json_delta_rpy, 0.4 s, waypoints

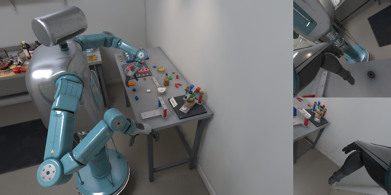R 307 -395 265, 0 0 -100, 100 0 0, 96, tips 15 -12 123, 21 106 124, 4 106 125. L 388 263 127, -1 0 -100, 86 51 0, 86, tips 15 7 124, 23 -94 126, 6 -95 125. Base. Camera 206 -901 963, 19 74 -65, 96 -27 -4

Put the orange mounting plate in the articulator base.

{"right": {"position": {"x": -0.1, "y": 0.3, "z": 0.2}}, "left": {"position": {"x": 3.4, "y": 30.2, "z": -15.0}, "rotation": {"roll": 0.1, "pitch": 0.0, "yaw": 33.9}, "grip": 0.66, "thumb": {"thumb_x": 0.4, "thumb_y": -19.3, "thumb_z": 3.3}, "index": {"index_x": 0.1, "index_y": 11.1, "index_z": 0.0}, "middle": {"middle_x": 0.0, "middle_y": 12.3, "middle_z": -1.0}}, "base": {"forward": 0.0, "left": -0.1, "turn_left": 0.0}}
